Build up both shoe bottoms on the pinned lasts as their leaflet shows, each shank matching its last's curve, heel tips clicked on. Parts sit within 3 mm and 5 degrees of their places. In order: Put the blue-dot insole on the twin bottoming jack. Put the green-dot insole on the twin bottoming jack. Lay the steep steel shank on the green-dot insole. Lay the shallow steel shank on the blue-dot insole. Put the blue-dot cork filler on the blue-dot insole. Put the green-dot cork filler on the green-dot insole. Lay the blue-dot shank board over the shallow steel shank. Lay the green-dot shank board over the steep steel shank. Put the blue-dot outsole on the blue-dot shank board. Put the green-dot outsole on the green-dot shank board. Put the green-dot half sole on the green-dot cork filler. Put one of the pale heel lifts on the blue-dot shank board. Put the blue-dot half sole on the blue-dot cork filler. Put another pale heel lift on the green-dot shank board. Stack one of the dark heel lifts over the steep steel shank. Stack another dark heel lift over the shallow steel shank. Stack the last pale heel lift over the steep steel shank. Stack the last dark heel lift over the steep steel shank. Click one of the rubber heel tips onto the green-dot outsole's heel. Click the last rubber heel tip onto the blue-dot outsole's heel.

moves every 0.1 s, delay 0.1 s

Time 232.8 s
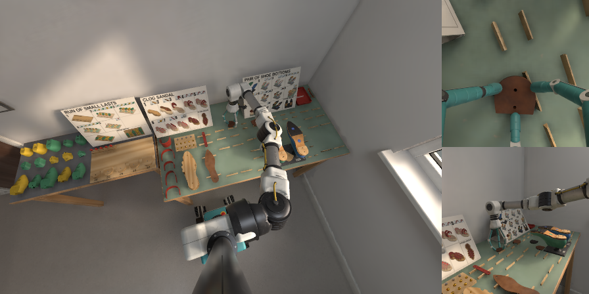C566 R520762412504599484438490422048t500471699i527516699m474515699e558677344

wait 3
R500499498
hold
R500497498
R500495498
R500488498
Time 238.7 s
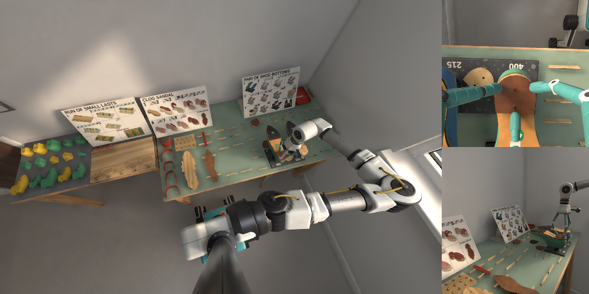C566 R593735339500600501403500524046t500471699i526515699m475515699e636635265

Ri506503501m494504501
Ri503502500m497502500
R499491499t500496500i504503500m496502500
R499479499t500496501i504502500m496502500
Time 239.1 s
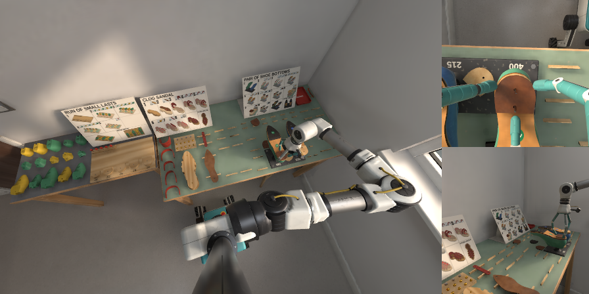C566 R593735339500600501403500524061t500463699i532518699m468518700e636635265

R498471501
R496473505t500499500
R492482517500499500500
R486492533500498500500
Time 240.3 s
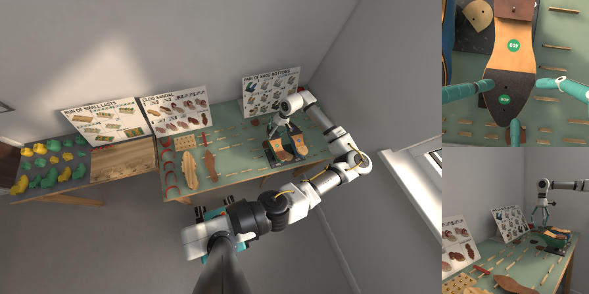C566 R578727377500600500401500514068t500460699i535520700m465520700e624659303

R476502557502494499500
R476504557502493499500
R477509555502494500500
R478518553502495500500
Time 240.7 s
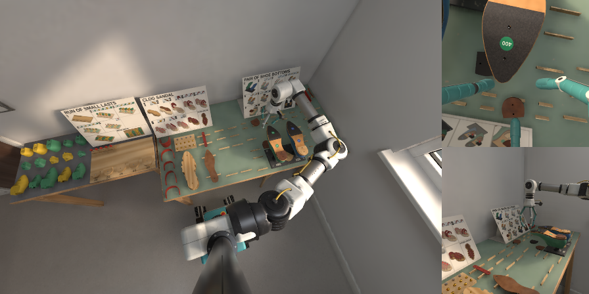C566 R570729398500600501400499506068t500460699i535520700m465520700e610665320

R481530545
R485543534
R491548521
R496544510
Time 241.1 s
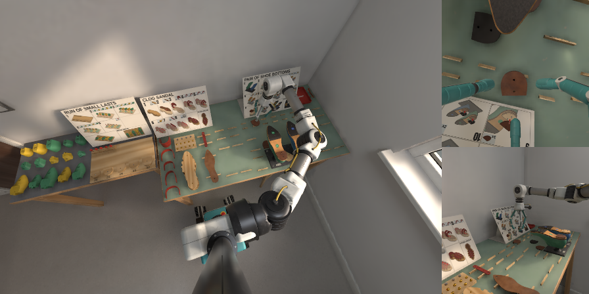C566 R564740413499600502400499503068t500460699i535520700m465520700e598671329

R499532503
R500516499
hold
hold
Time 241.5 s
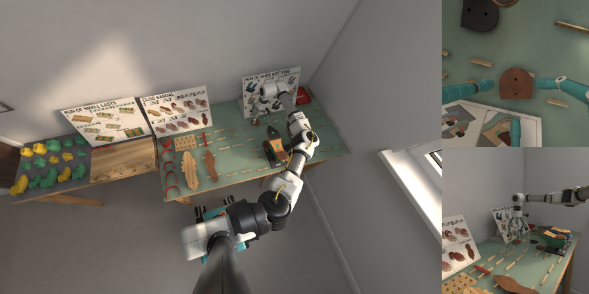C566 R564751415500600503400500503068t500460699i535520700m465520700e596674329

R499498499
hold
R499505498500501500500
R500515497498501499500
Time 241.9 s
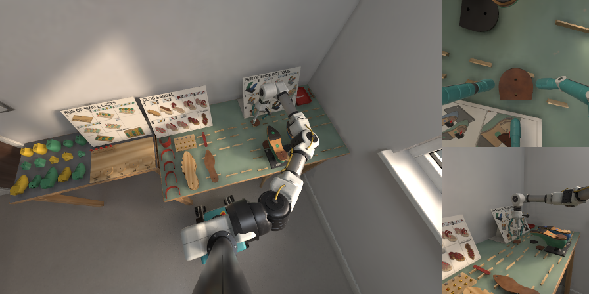C566 R564751415500600503400500503068t500460699i535520700m465520700e596674329

R501524496
R501525497498501500500
R501519498
R500509498
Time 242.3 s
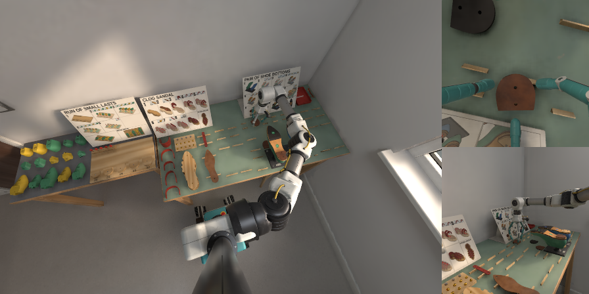C566 R565760414500600500400500504068t500460699i535520700m465520700e594677330

hold
hold
Rt500506500i495497500m505497500
Rt500511500i490495500m510494500
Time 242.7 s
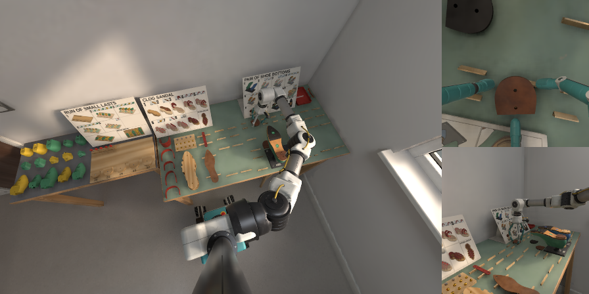C566 R564761414500600500400500504065t500461699i534519700m466520700e594677330

Rt500512500i489494500m511494500
Rt500501500i499500500m501499500
Rt500503499i495497498m505497498
Rt500507498i490494497m509495497
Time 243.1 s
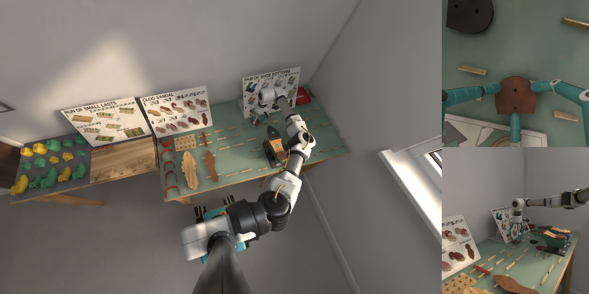C566 R564761415500600501400500504047t500470699i526515699m474515699e594677330

Rm509495498
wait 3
R500498499
R500497499
R500494499
R499487498
R499478498
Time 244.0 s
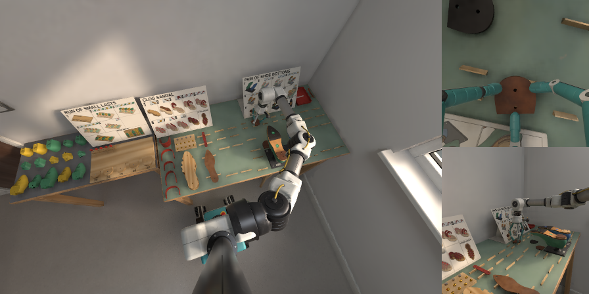C566 R565759414500600500400500504046t500471699i526515699m474514699e594677329

R499463498
R500451498
R501440497
R504436494
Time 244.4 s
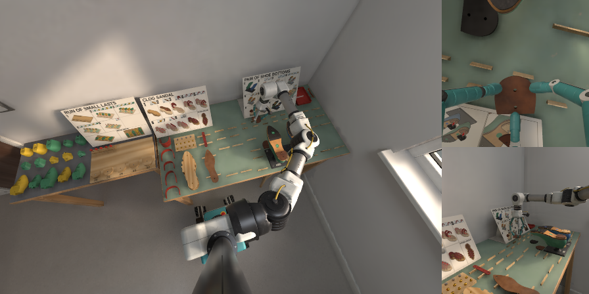C566 R565745414500600501400500504046t500471699i526515699m474514699e597671329

R513440484
R524449473
R535466462500503500500
R541481455500505500500
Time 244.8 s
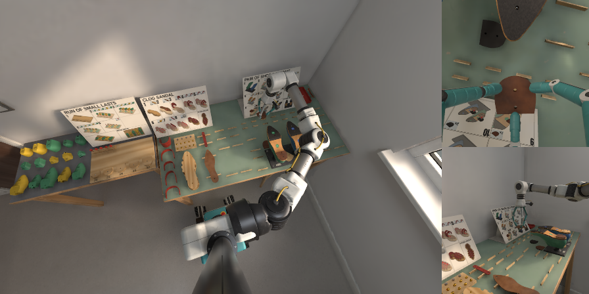C566 R572726407500600501400500505046t500471699i526515699m474514699e606664324

R545494451499506500500
R545498450499506500500
R546499450499506500500
R545500450499506500500
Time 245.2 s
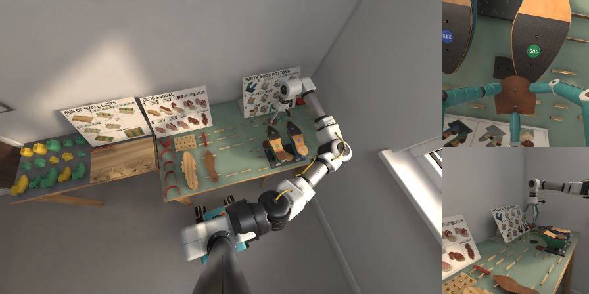C566 R588725390500600501401500513046t500471699i526515699m474514699e622660306

R546500450499506501500
R545500450499507501500
R546499450499507501500
R545499450499506500500
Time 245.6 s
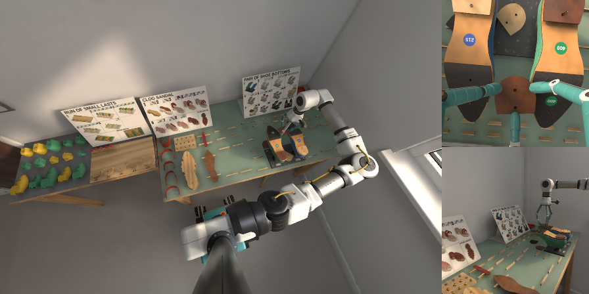C566 R604726373500600501402500521046t500471699i526515699m474514699e632650287

R546499450500506500500e514465448
R545500450500505500500e510468449
R543500453500505501500
R538501458499504501500
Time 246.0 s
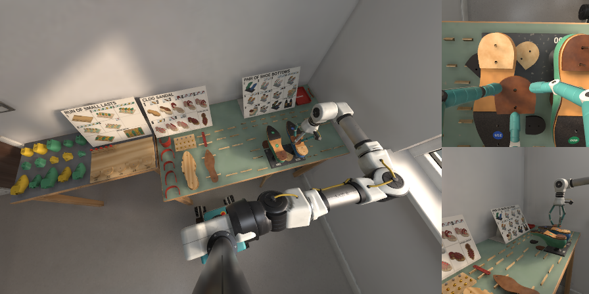C566 R620726356500600501404500527046t500471699i526515699m474514699e636638269

R528506469
R517511479
R508511489
hold
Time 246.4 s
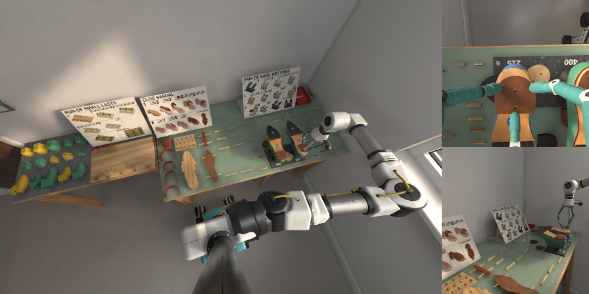C566 R628730348499600500404499529046t500471699i526515699m474514699e636633261

hold
hold
R499502499
R499507499501500500500
R499511499
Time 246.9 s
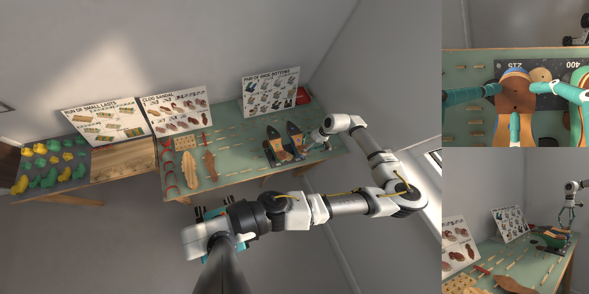C566 R628731348499600500404499529046t500471699i526515699m474514699e636633261

R499512499
R498508499
hold
hold
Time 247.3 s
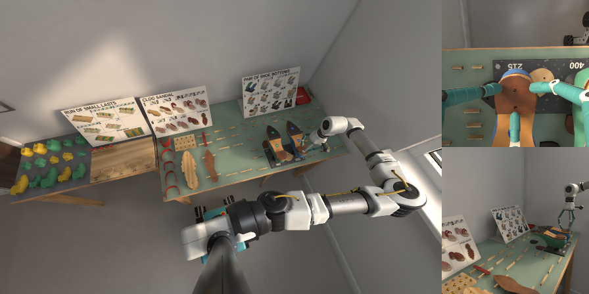C566 R628735348499600501404499529046t500471699i526515699m474514699e636633262

R499499499
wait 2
Rt500502500i496498499m504498499
Rt500496500i502501500m498502500
Rt500492501i506504501m494504501
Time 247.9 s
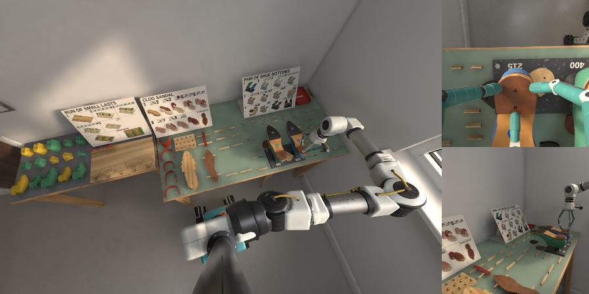C566 R628735348499600501404499529046t500471699i526515699m474514699e636633262

Rt500492501i507504501m493505501
Rm495503500
hold
hold
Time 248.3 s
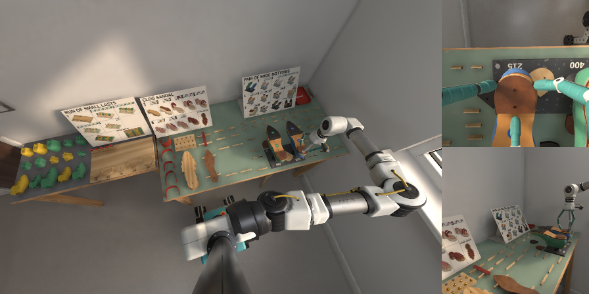C566 R628735348499600501404499529062t500463700i532519700m467519699e636633262

R499497499t500497500i502501500m498501500
R499489499t500492500i507504500m493504500
R497482497t500487500i511507500m489506500
R489482491499502499500t500485500i514508500m486508500
R479490483498504498500t500484500i515508500m486508500e500497493
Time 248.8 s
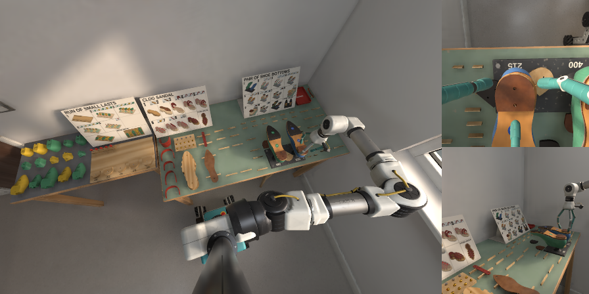C566 R627731347499600501404499529084t500451700i541524700m458524699e636632260

R470501477497506497500t500484500i515508500m485508500e500498495
R467513475497506497500t500484500i515508500m486508500
R474530480497505497500t500484500i514509500m486508500
R485546488t500488500i510506500m489506500
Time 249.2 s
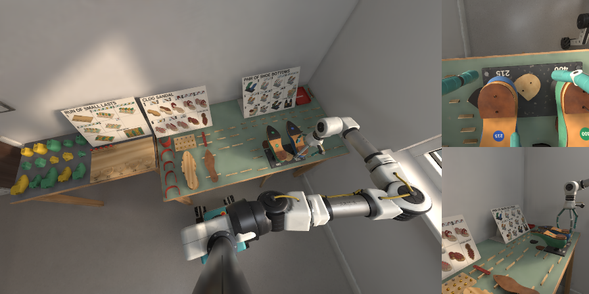C566 R618733340503600498407503535129t500429700i562535700m439535700e636631260

R494550495499501500500
R498544499
R499526499
R499511499
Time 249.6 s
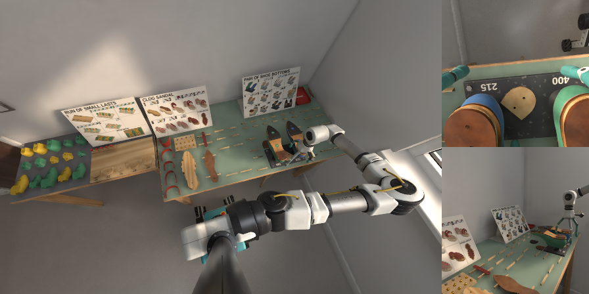C566 R616750338503600496407504537147t500420700i569540700m430540700e636635265

hold
hold
hold
R499509498
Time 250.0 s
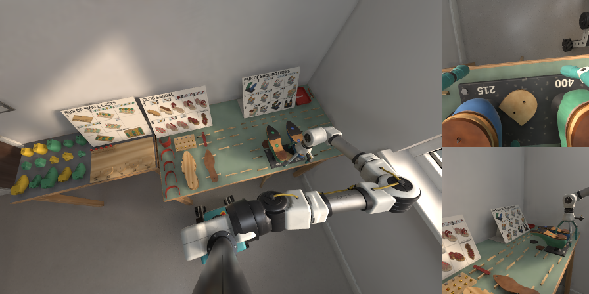C566 R616751338503600496407504537147t500420700i569540700m430540700e636635266

R499519498
R499524498
R499521498
R497514494
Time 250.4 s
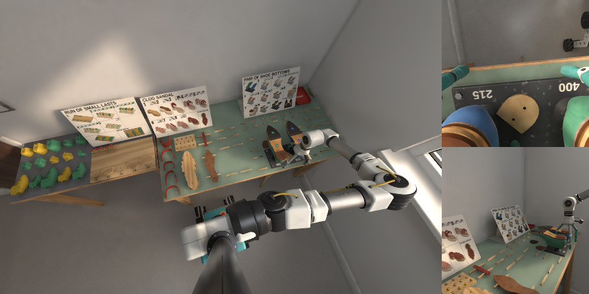C566 R616758338503600496407504537147t500420700i569540700m430540700e636637268

R495508490
R493503484
R492501480e501496490
R491499477
